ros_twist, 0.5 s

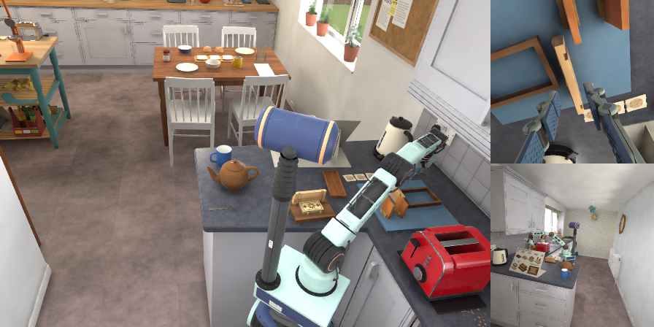R 696 -106 1050, 20 20 -96, -68 73 1, 37. Base. Camera -787 -167 2020, 69 42 -59, 56 -82 7

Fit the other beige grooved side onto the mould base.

twist: {linear: {x: 0.018, y: 0.013, z: -0.066}, angular: {x: 0.00, y: 0.00, z: 0.00}}
gripper: {position: 0.037}
cmd_vel: {linear: {x: 0.000, y: 0.000}, angular: {z: 0.000}}
